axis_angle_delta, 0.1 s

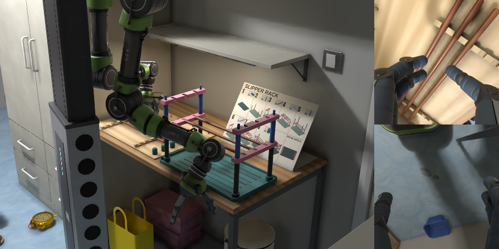R 152 -407 79, 0 0 -100, 100 0 0, 126, tips 0 -75 146, 12 74 147, -12 74 147. L 346 385 113, 27 15 -95, -72 -63 -30, 26, tips 0 22 145, 12 -21 147, -12 -21 147. Base. Camera -502 -1652 1007, 42 82 -39, 89 -45 0

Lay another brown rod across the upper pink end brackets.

right rotation: 0.75 0.66 0.02 0.1; index: 0.0 0.0 0.0; middle: 0.0 0.0 0.0
left position: -2.8 4.2 -2.4; rotation: 0.05 0.35 -0.93 13.4; gripper: 2.6; thumb: 0.0 0.1 0.0; index: 0.0 0.1 0.0; middle: 0.0 0.1 0.0
base: 0.0 0.0 0.0
